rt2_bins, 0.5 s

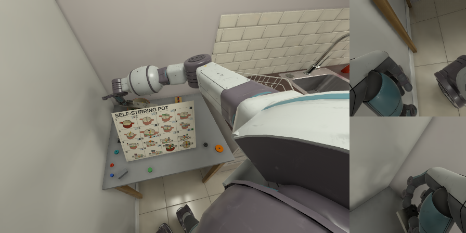R 860 -108 888, 4 1 -100, 100 -8 4, 1, tips 11 41 133, 37 70 134, 9 55 94. L 79 221 561, -45 -1 -89, -89 0 45, 30, tips 21 -33 153, 30 -83 154, 6 -83 155. Base. Head -36 51. Camera 103 -45 1532, 51 -37 -78, -59 -81 0

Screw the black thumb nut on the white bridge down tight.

0 128 128 128 128 128 128 252 135 126 127 121 131 128 128 128 128 128 128 128 128 128 128 191 128 128 128 128 128 128 128 128 128 128 128 128 128 128
